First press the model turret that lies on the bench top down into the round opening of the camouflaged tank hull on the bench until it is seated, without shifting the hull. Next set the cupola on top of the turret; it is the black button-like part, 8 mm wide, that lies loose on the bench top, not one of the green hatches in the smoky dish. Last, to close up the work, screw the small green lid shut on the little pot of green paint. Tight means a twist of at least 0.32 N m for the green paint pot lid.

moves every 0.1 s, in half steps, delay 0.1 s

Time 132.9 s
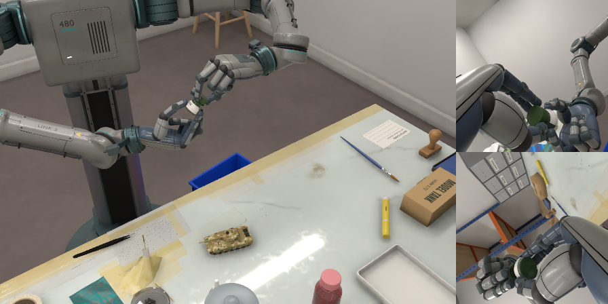C539 R478646464561426527579561489025t516524622i524564623m507564622r492528564l483531556e350632453 L485638466439573470561568541022t515472621i524435623m506434623r492469577l482468569e522622572

Li499507499m500507498r500501496l502501496
Lr500501496l501501496
Lr500501496l501501496
Lr500501496l501501496
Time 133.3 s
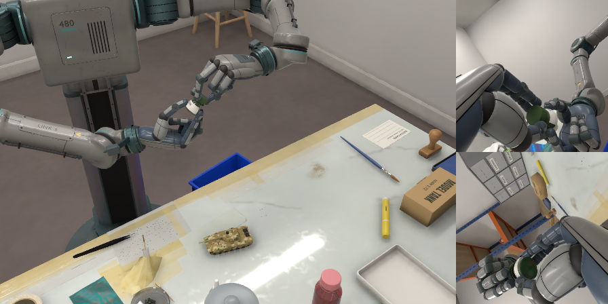C539 R478646464561426527579561489025t516524622i524564623m507564622r492528564l483531556e350632453 L485638466438573470561568541021t515471622i524436623m506434623r492470573l483470564e522622572

Lt501490497i499504499m500506498r500501496l501500497
Lr500501496
Lr500501496l500499498
Lt500490497r500501496
hold
Rt501513496i499493498m500497499 Lr500500497l500499499
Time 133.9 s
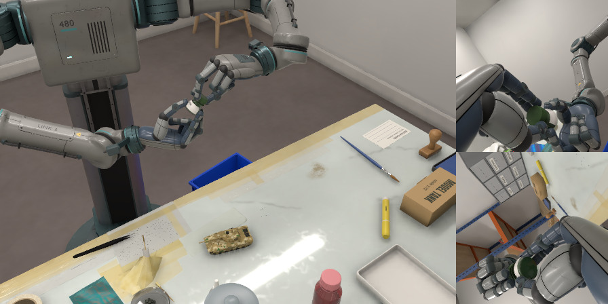C539 R478646464561426527579561489025t516524622i524564623m507564622r492528564l483531556e350632453 L485638466438573470561568541021t515472622i524436623m507434623r492472567l483470558e522622572

Rt500505499i499498500m500499500r500500499l500500501
Rt500499500i500501500m500501500r500500499l499500500
Rt501497500i500503500m500503500r499500500l501500500
Rt501495500i500505500m500505500r499500500l501500500 Lr500499498
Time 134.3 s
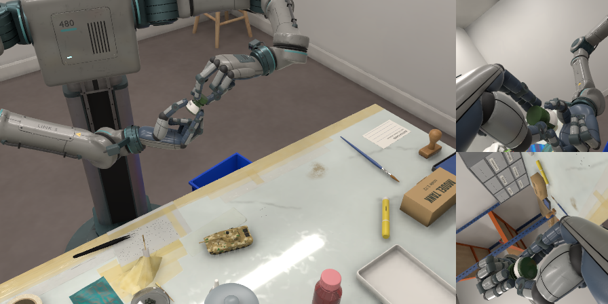C539 R478646464561426527579561489028t515523622i524566623m507565623r492528564l483531556e350632453 L485638466438573470561568541021t515472622i524436623m507434623r492472565l483469557e522622572

Rt500493500i500512500m500510500r500501505l500501504
Rt500498500i500511500m500507500r500501506l500500506
Rt499501500i500506499l500500510
Ri500499499r499502508l500499508
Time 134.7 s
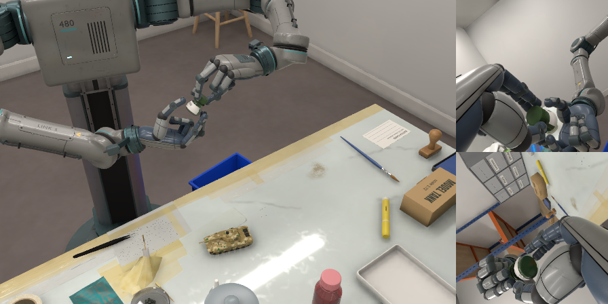C539 R478646464561426527579561489043t516518622i524577624m507574623r492529569l483531560e350632453 L485638466439573470561568541021t515472622i524436623m507434623r492471564l483469557e522622572

Rl499501508
hold
Rr500501503
Rl500501502
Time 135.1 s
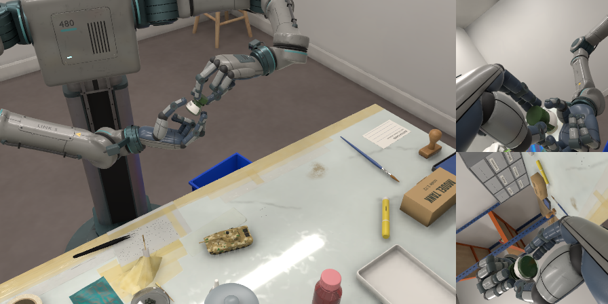C539 R478646464561426527579561489040t515520622i524575623m507574623r491531578l482532569e350632453 L485638466439573470561568541021t515472622i524436623m507434623r492471564l483469557e522622572

R500498500
R498498498l501500502
R498498498
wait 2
Rt500506500i500496500m500495500
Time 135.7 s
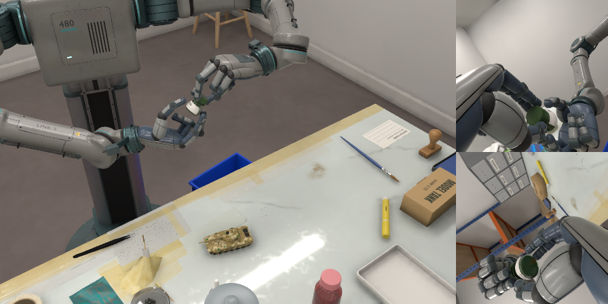C539 R478646463561426527579561489040t515520622i524575623m507574623r491532579l482532571e350632453 L485638466439573470561568541021t515472622i524436623m507434623r492471564l483469557e522622572

hold
R500500498m500495500
Rt500505500i500497500m500495500
Rt500505500i500497500m500495500
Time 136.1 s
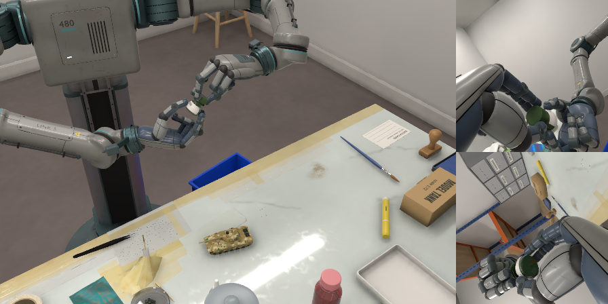C539 R478646463561426527579561489030t515525622i524571623m507570623r491532579l482532571e350632453 L485638466439573470561568541021t515472622i524436623m507434623r492471564l483469557e522622572

Rt500500499i500497500m499500500 Lt502489497m499506498
Ri500496500
Rt500505499i499500500m500497499
Rt501512497i499498499m500493498r500499496l500500498
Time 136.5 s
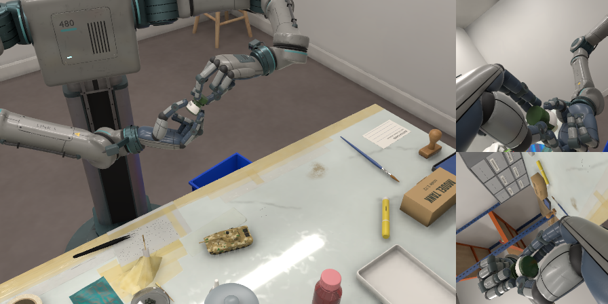C539 R478646463561426527579561489029t515525622i524568623m506569623r491532579l482532571e350632453 L485638466439573470561568541021t515472622i523436623m506434623r492471564l483469557e522622572

Rl501499496
Rt501508498m500495499r500499496l502499496
Rt501509498i500497500m500494498r500499496l502499496
Rt501510498i499496500m500493498r500499496l502500496
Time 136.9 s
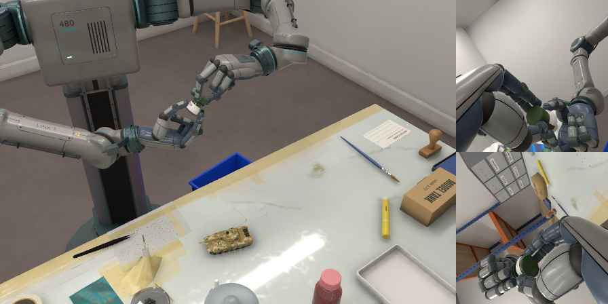C539 R478645463561426527579561489026t515528622i524569622m506568623r491531575l483531567e350632453 L485638466439573470561568541021t516472622i523436623m506434623r492471564l483469557e522622572

R500500500t501511497r500499496l501499496
Ri499495499r500499496l501499496
Rt500512497m500493498r500499496l500500496 Lt500490497i500504499m500505498
Rm500492498r500499496
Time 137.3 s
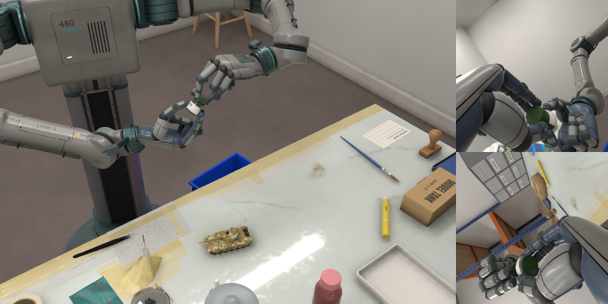C539 R478645463561426527579561489026t515528622i523569623m506568623r492529571l484530561e350632453 L485638466439573470561568541021t516472622i523436623m506435623r492471564l483469557e522622572

Rr500499496
Rr500499496l500501498
Rr500500496
hold
Rt502515495i500494499m499491496r500500497 Lt500487496i499505499m500506498
Rt503524491i499490498m499486495r500501498l501500501 Lt501479493i498509498m500510496l501500502
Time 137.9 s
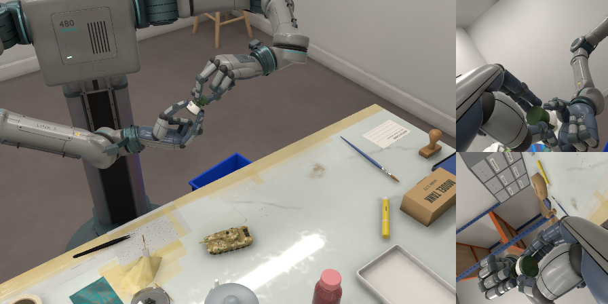C539 R478645463561426527579561489025t515528622i523568623m507568623r492528566l483531557e350632453 L485638466439573470561568541021t516472622i524436623m506434623r492471564l483469557e522622572

Rt503529488i499487497m499484493r500501498 L500500500498502498500t501477491i498511497m500512495l501500501
Ri498487497m499484493r500501498l501500500 L500500500491510496500t501476491i498512497m500513495
Rm499483493 L500500500484518491500
Rt504531486i498486496m500482492 L500500500479524490500t501473489i498513496m499515494
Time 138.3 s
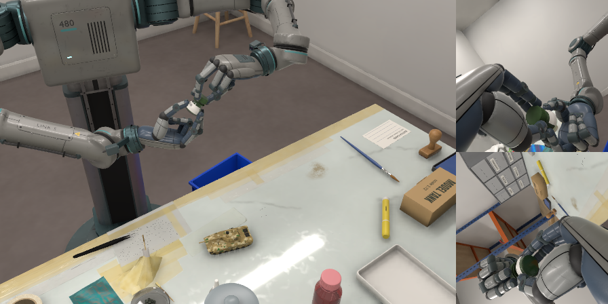C539 R478645463561426527579561489023t514529622i524567622m506567623r492529565l483531557e350632453 L485638466439573470563568537020t516471621i524437623m506435623r493471564l483469557e523622571

Rt506533485i498486496m500481492 L500498500479524490500t501470487i498515496m499516494
L502500500479524490500t501467485i498517495m500517493
L502500500479524490500
L500500500479524490500t500468485
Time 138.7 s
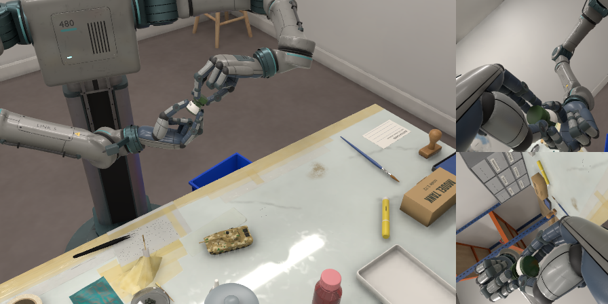C539 R478645463561426527579561489023t513529622i525566622m506567623r492529565l483531557e350632453 L485638466439573469573567514019t518470622i524436623m505436623r493471564l483469557e523620565

L500500500481524490500m499515493
Rt510533484 L500498500489516494500t497467484
hold
Lt495468484
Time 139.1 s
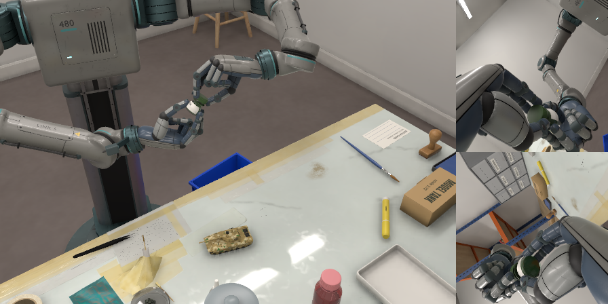C539 R478645463561426527579561488023t511529622i524566622m506568623r492529565l483531557e350632453 L485638466439573470578563494018t520470622i525436623m505437622r493471564l483469557e524618559

hold
hold
Lt494469485
Rt511533485m499480491 L500500500495506497500
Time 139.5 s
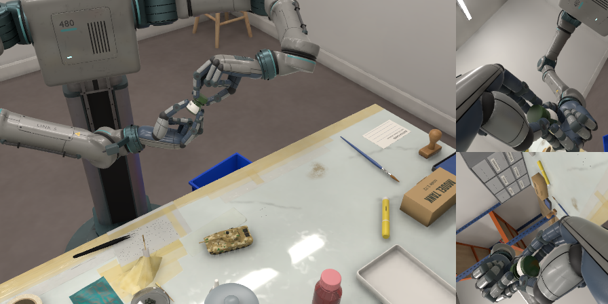C539 R478645463561426527579560488023t512529622i525566622m506568623r492529565l483531557e350632453 L485638466439573470578563494018t520469621i525436623m505437623r493471564l483469557e524618559

L500500502486516493500
L500500500479524490500t493469485
L500500500477526491500
L502498500484520491500
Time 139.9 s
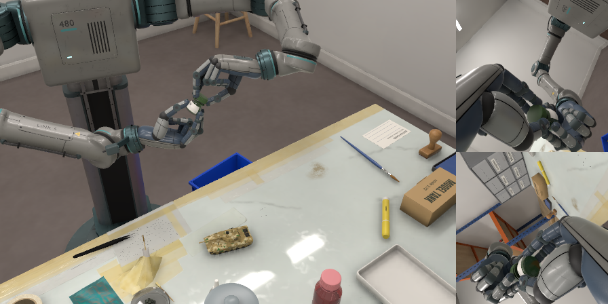C539 R478645463561426527579560488022t513529622i524565622m504568623r492529565l483531557e350632453 L485638466439573470579558481018t520469622i525436623m505437623r493471564l483469557e523617556

L502498500493510495500t491469485m501515493
Rt511533484m501478490
hold
hold
